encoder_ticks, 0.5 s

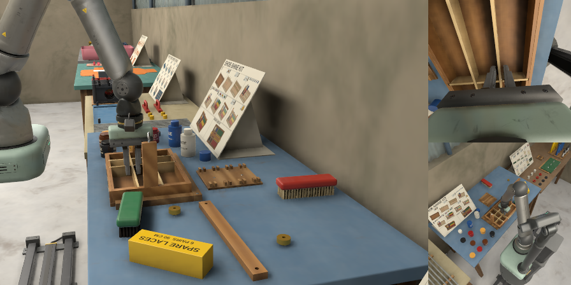R joints 31 26 3 130 -3 23 64, 376 -182 35, 1 0 -100, -100 0 -1, 16. Torso joints 517. Base. Camera 289 -1325 441, 25 93 -28, 96 -26 0
2402,2346,2080,3528,2017,2315,2778,16,517,0,0,2048

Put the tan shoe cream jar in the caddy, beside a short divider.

2405,2245,2084,3515,2032,2429,2764,16,517,0,0,2048
